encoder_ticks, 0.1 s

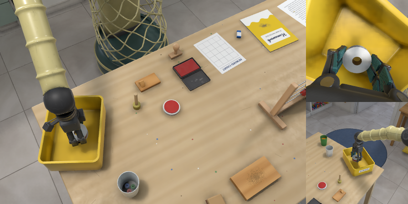R joints 124 37 3 70 -29 -54 -87, 824 -628 811, -1 0 -100, -97 25 1, 68. Torso joints 551. Camera 1338 -617 1743, -44 27 -86, 51 86 0
3464,2466,2087,2845,1720,1436,1059,68,551

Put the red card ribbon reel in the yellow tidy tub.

3432,2469,2094,2840,1721,1463,1057,58,552
